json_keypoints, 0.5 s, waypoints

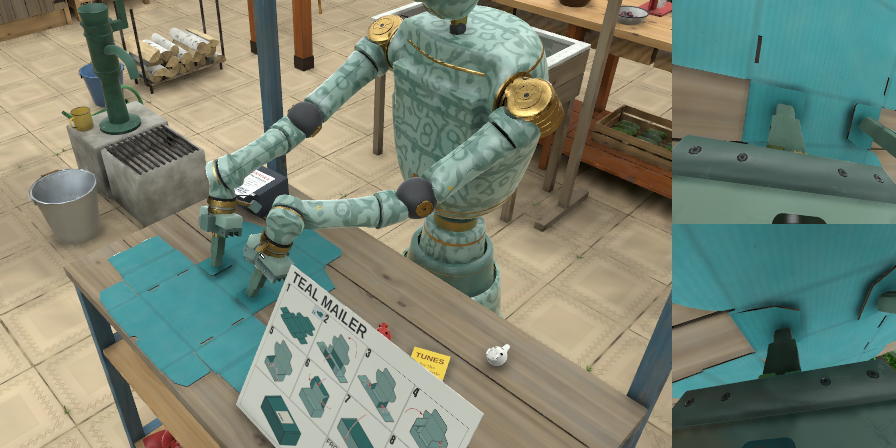R 697 -97 24, 35 24 -90, -16 97 20, 0. L 678 42 24, 40 -16 -90, 9 -97 21, 0. Base. Camera 1126 1000 1001, -46 -65 -61, -81 58 -1
{"right": {"points": [654.6, -125.7, 132.5, 698.3, -106.4, 22.0, 695.1, -87.0, 25.9]}, "left": {"points": [629.4, 60.8, 131.8, 678.7, 32.3, 25.7, 676.9, 51.7, 21.5]}, "base": [0.0, 0.0, 0.000]}

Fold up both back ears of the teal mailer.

{"right": {"points": [611.1, -110.6, 123.5, 657.4, -102.0, 12.7, 658.8, -82.4, 16.6]}, "left": {"points": [631.8, 74.0, 123.7, 672.2, 34.9, 17.2, 675.0, 54.3, 13.1]}}
